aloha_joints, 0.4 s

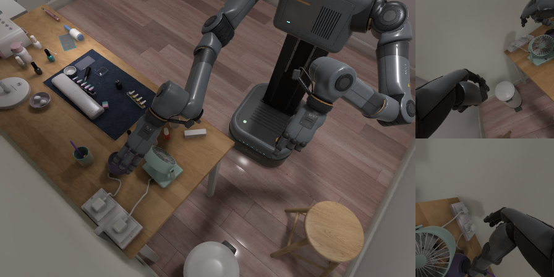R joints 67 21 -35 41 15 -55 15, 846 -232 193, 21 -40 -89, 97 18 15, 96, tips 17 -13 122, 29 106 123, 6 107 125, -18 107 121. L joints 48 43 -30 116 39 -100 52, 601 138 274, 0 0 -100, -100 0 0, 0, tips 35 -77 94, 29 -107 123, 6 -40 65, -13 -37 60. Torso joints 528. Camera 1049 117 952, -43 -23 -87, -54 84 5
[0.830, 0.744, -0.532, 2.019, 0.678, -1.739, 0.913, 0.00, 0.035, -0.077, 0.094, 0.029, -0.107, 0.123, 0.006, -0.040, 0.065, -0.013, -0.037, 0.060, 1.162, 0.361, -0.616, 0.715, 0.259, -0.965, 0.259, 1.00, 0.017, -0.013, 0.122, 0.029, 0.106, 0.123, 0.006, 0.107, 0.125, -0.018, 0.107, 0.121, 0.528]

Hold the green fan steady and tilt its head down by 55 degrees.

[0.826, 0.745, -0.533, 2.020, 0.676, -1.736, 0.913, 0.00, 0.035, -0.077, 0.094, 0.030, -0.111, 0.121, 0.006, -0.040, 0.064, -0.013, -0.037, 0.059, 1.309, 0.366, -0.686, 0.562, 0.592, -1.111, 0.473, 1.00, 0.017, -0.013, 0.122, 0.029, 0.106, 0.124, 0.006, 0.107, 0.125, -0.018, 0.107, 0.121, 0.530]
